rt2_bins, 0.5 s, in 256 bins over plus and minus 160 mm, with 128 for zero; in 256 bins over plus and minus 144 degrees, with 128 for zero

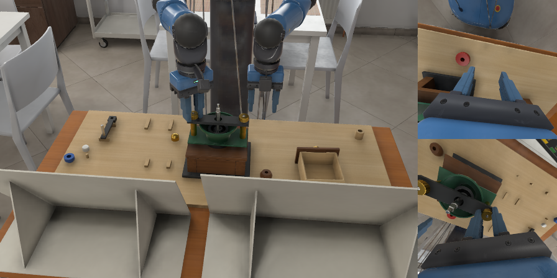R 525 -69 166, 0 0 -100, 59 -81 0, 23. L 381 112 100, 0 0 -100, 0 100 0, 55. Base. Camera 1393 53 787, -78 -7 -63, -9 100 0

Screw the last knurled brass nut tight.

0 128 127 128 128 128 128 151 128 128 128 128 128 128 105 128 128 128
